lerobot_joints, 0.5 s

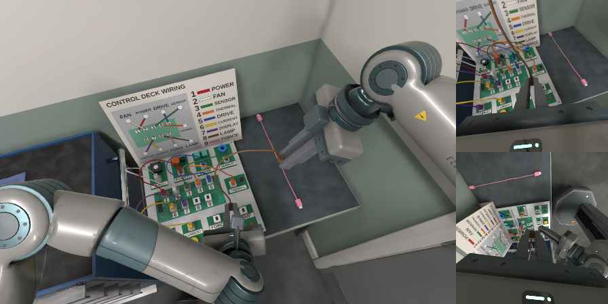R joints 139 55 -120 89 -44 89 125, 568 -339 346, 3 40 -91, -100 6 0, 15. L joints 116 -17 -101 105 -108 91 126, 515 -210 169, 71 3 -70, 6 -100 1, 11. Torso joints 589. Base. Camera 334 -225 805, 49 2 -87, -4 -100 -5
{"right_j1.pos": 139.3, "right_j2.pos": 54.8, "right_j3.pos": -120.2, "right_j4.pos": 88.6, "right_j5.pos": -44.2, "right_j6.pos": 89.0, "right_j7.pos": 124.9, "right_grip.pos": 11, "left_j1.pos": 116.1, "left_j2.pos": -17.1, "left_j3.pos": -101.0, "left_j4.pos": 104.6, "left_j5.pos": -108.3, "left_j6.pos": 91.5, "left_j7.pos": 126.3, "left_grip.pos": 8, "t1.pos": 589.2, "forward.pos": 0.0, "left.pos": 0.0, "turn_left.pos": 0.0}

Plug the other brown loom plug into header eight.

{"right_j1.pos": 126.3, "right_j2.pos": 63.9, "right_j3.pos": -120.2, "right_j4.pos": 102.4, "right_j5.pos": -44.3, "right_j6.pos": 74.9, "right_j7.pos": 112.8, "right_grip.pos": 0, "left_j1.pos": 111.2, "left_j2.pos": -10.0, "left_j3.pos": -110.0, "left_j4.pos": 110.1, "left_j5.pos": -111.7, "left_j6.pos": 91.5, "left_j7.pos": 134.5, "left_grip.pos": 0, "t1.pos": 590.2, "forward.pos": -0.1, "left.pos": 0.2, "turn_left.pos": 0.0}
